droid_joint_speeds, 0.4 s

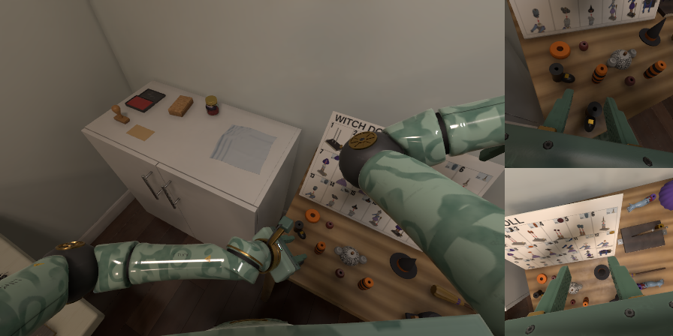R joints 69 -12 59 128 10 -162 -173, 354 -476 374, 28 -18 -94, -51 -86 1, 52. L joints 41 15 -93 102 26 -54 -129, 308 -127 93, 29 -65 -70, -91 -42 1, 43. Torso joints 389. Base. Head -3 52. Camera 124 -4 679, 61 -4 -79, -6 -100 0

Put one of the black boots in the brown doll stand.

[0.00, 0.00, 0.00, 0.00, 0.00, 0.00, 0.00, 0.53, -0.03, -0.07, -0.04, 0.00, -0.02, -0.05, 0.01, 0.61, 0.000, 0.000, 0.000, 0.000, 0.00, 0.00]
